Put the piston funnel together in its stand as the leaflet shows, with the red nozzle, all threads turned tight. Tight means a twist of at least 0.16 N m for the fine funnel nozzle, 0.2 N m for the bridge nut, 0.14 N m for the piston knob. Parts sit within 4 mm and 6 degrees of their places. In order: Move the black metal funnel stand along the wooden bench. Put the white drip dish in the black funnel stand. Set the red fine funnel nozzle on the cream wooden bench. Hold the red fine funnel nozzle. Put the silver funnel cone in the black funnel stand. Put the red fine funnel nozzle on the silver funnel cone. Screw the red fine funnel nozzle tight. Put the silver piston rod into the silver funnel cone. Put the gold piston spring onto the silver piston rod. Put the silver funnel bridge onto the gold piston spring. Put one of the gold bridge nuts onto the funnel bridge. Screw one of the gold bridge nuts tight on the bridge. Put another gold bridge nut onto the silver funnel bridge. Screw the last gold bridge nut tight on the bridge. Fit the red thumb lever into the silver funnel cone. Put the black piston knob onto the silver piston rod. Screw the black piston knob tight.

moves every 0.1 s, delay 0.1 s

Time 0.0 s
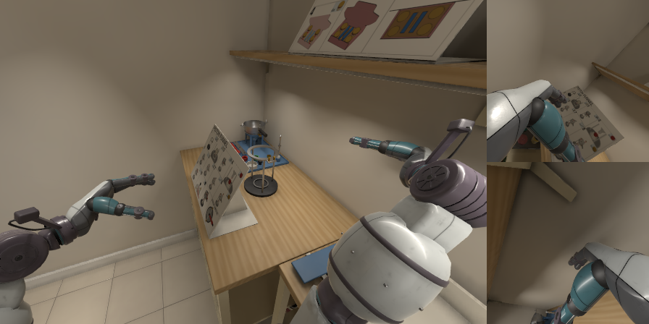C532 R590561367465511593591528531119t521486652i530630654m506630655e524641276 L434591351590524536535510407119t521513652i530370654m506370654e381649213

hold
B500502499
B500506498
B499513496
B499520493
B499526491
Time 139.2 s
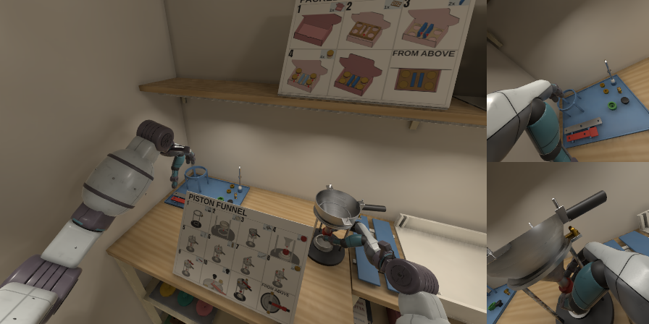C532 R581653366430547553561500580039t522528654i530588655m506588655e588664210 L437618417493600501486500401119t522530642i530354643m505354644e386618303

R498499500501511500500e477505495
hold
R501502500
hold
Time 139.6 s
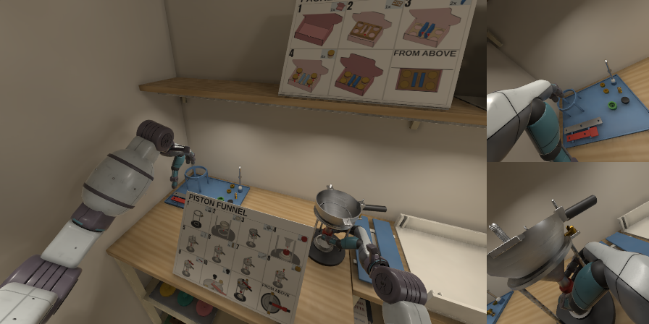C532 R581653366438547563572500570039t522528654i530588655m506588655e575667207 L437618417493600501486500401119t522530642i530354643m505354644e386618303

hold
hold
hold
R500501500
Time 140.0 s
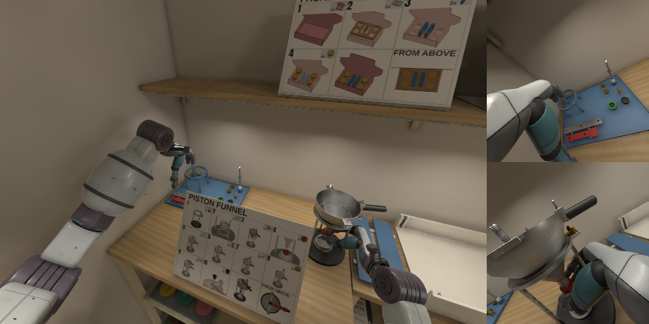C532 R581652366438547563572500570039t522528654i530588655m506588655e576667207 L437618417493600501486500401119t522530642i530354643m505354644e386618303

hold
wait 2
Rt500503500i500498500m500497500
Rt500506500i500495500m500495500
Rm500495500
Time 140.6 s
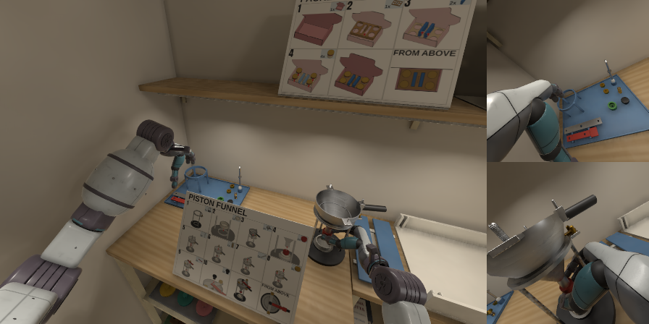C532 R581653366438547563572500570038t522528654i530587655m506587655e575667207 L437618417493600501486500401119t522530642i530354643m505354644e386618303

Rt500505500i500495500m500495500
Rt500500499i500499500m500495500
Rm500495500
Rm500494500
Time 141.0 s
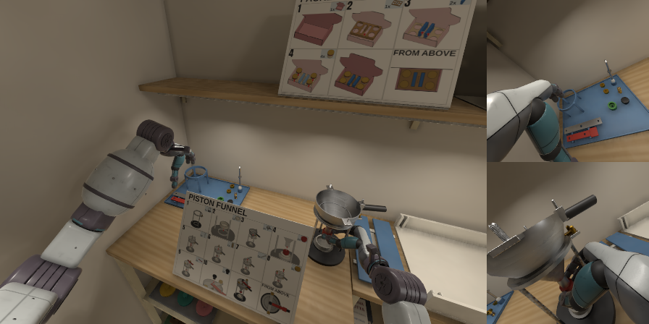C532 R581653366438547563572500570030t522532654i530584655m506581655e575667207 L437618417493600501486500401119t522530642i530354643m505354644e386618303

Rt500505499i500496499m500499499
Rt500510499i500493499m500499499
Rt500511499
Rt500511498i499493498m500498499
hold
R501500501500496500500t501512497i499492497m500497498e507498502
R502500502500486500500i500491498e524494509
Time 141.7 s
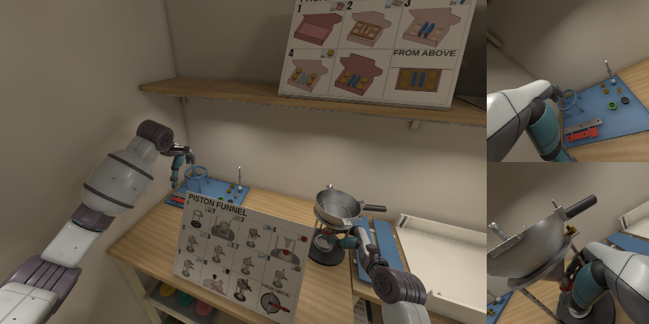C532 R581653366438547563572500570027t521533653i530583655m506579655e575667207 L437618417493600501486500401119t522530642i530354643m505354644e386618303

R504501503500475500500t501513497i500490498m500496499e545488518
R506501505499467500500t501513497e555484529
R506500506500464500500e559478538
R505499506500465500500e554475543
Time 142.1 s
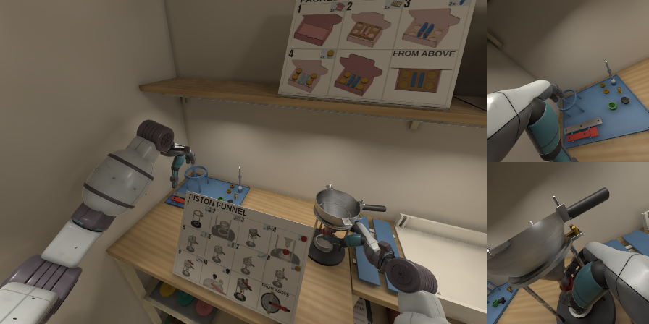C532 R581653367423547542548500588026t522534653i530583655m505578654e590663214 L437618417493600501486500401119t522530642i530354643m505354644e386618303

R504499505500468500500t500513497m501498499e543476543
R503499503500479500500
hold
hold
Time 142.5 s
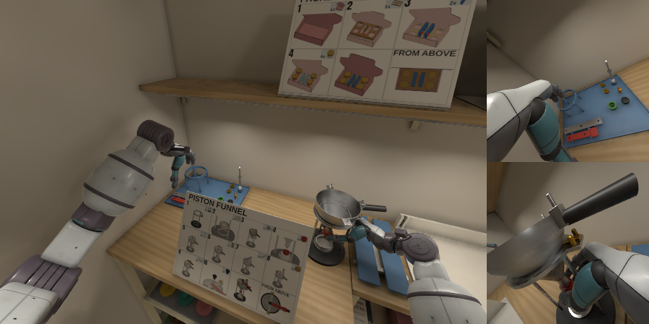C532 R581653367412547507508500600026t522534653i530583655m506578654e606655228 L437618417493600501486500401119t522530642i530354643m505354644e386618303

hold
Rt500510498i500491498
Rt500504499i500496499m500499499
Rt500499500i499500500m500500499
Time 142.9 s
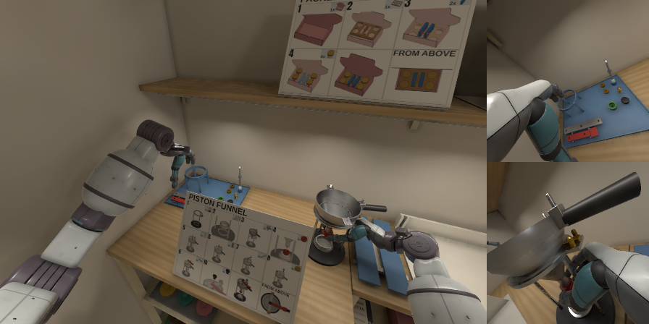C532 R581653367412547506507500600026t522534653i530584655m506579654e607655229 L437618417493600501486500401119t522530642i530354643m505354644e386618303

Ri500501500m500501500
Rt500499500m500501500
Rt500499500i500501500m500501500
Rt500497500i500502500m500503500
Rt500495500i500504499m500507500
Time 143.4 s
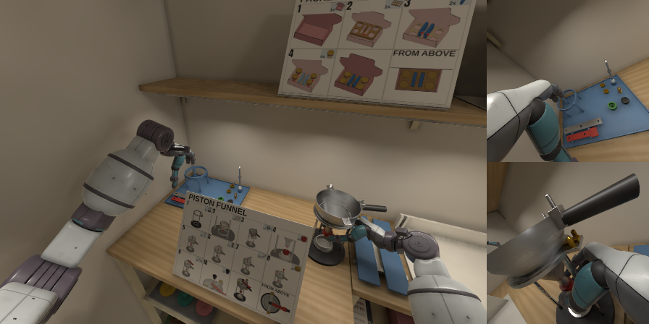C532 R582653367412547506507500600031t522532653i530586655m506581655e607655229 L437618417493600501486500401119t522530642i530354643m505354644e386618303

Rt500496500m500508500
Ri500501500m500505500
R500500500500501500500i500499500m500501500
R499500498500510500500
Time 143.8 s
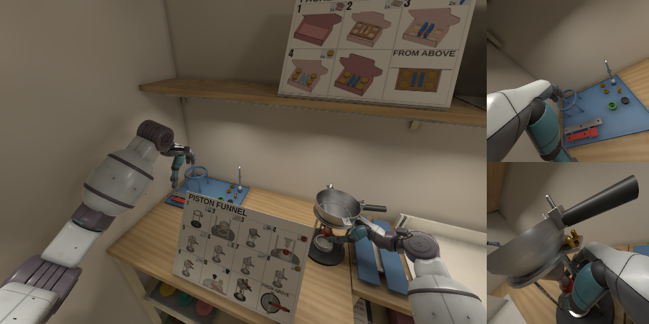C532 R582653367412547506507500600040t522528653i530589655m506589654e607655229 L437618417493600501486500401119t522530642i530354643m505354644e386618303

R498500496500522500500t499500500i500498500
R496500493500530500500
R495499493500534500500e463518455
R495499494501534500500e448520463
